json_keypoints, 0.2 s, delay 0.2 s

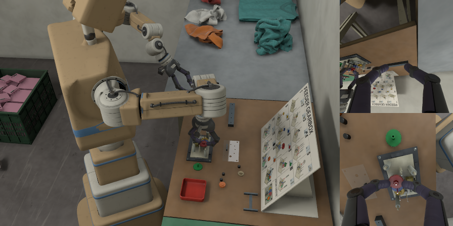R 357 -181 40, 0 0 -100, -72 69 0, 22, tips 0 -20 131, 0 18 131. L 409 113 108, 46 -46 -76, 71 71 0, 35, tips 0 26 146, 0 -25 147. Base. Camera -66 -1200 1196, 21 72 -66, 94 -33 -7
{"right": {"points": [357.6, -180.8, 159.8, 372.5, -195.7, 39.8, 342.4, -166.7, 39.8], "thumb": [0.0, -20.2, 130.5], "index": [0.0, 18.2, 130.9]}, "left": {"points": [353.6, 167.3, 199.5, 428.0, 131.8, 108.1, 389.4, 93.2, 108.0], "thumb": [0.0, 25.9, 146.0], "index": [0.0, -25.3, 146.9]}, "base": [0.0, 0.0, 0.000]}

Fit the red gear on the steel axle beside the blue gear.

{"right": {"points": [357.1, -180.4, 154.4, 366.6, -190.1, 34.4, 347.2, -171.4, 34.4], "thumb": [0.0, -16.2, 128.5], "index": [0.0, 11.2, 127.9]}, "left": {"points": [353.7, 167.3, 199.5, 428.0, 131.8, 108.0, 389.5, 93.3, 107.9], "thumb": [0.0, 26.0, 145.9], "index": [0.0, -25.4, 146.8]}, "base": [0.2, 0.0, 0.000]}
